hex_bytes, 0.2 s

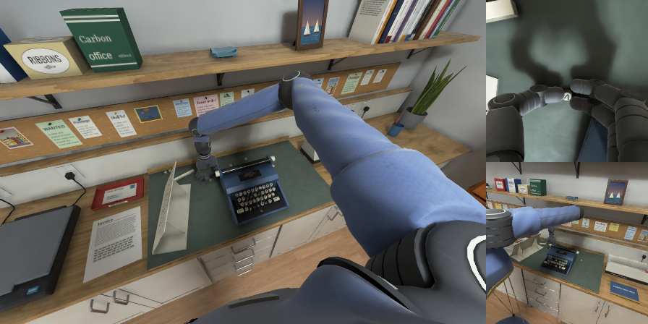R -198 790 647, 0 100 0, 90 0 44, 8, tips 0 -15 158, 15 14 159, -15 15 160. Base. Head -20 45. Camera 817, 0 71 70, 100 0 0

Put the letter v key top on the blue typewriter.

7FA8047EB800800800FA08008008008007EF8028007F37FD800800800800800
